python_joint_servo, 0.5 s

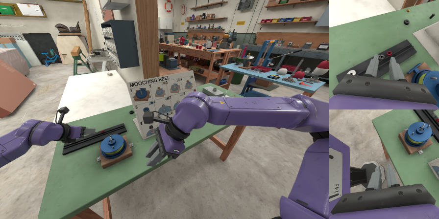R joints 140 53 70 130 122 65 -41, 333 -28 162, -1 58 -81, 100 1 0, 18. L joints 116 67 67 107 73 51 7, 615 259 74, 64 -30 -70, -40 -92 3, 32. Torso joints 613. Base. Camera 135 -21 495, 79 -20 -58, -25 -97 0
right.servo_j([2.438, 0.917, 1.228, 2.265, 2.125, 1.128, -0.718])
right.gripper.move(0.018)
left.servo_j([2.027, 1.175, 1.162, 1.869, 1.282, 0.894, 0.126])
left.gripper.move(0.032)
torso.move(0.613)
base.move(0.000, 0.000, 0.000)

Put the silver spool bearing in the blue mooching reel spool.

left.servo_j([2.009, 0.886, 1.128, 1.587, 1.312, 1.170, 0.349])
